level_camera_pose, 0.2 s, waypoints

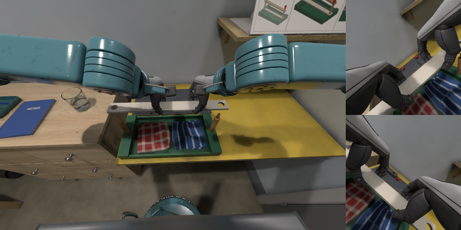R 74 287 269, -17 99 -3, -14 0 99, 34, tips 16 21 124, 21 71 125, 5 70 126. L -39 288 264, 17 98 -1, -7 0 -100, 34, tips 15 -21 124, 21 -71 125, 5 -70 125. Base. Head -2 52. Camera 477, 0 79 62, 100 0 0
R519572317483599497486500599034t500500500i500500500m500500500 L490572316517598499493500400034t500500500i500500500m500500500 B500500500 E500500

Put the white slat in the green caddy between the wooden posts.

R519576314483599497485500599019t501527492i499482495m500490497 L491576313517598499493500400019t502474493i499516496m500509497 E500499
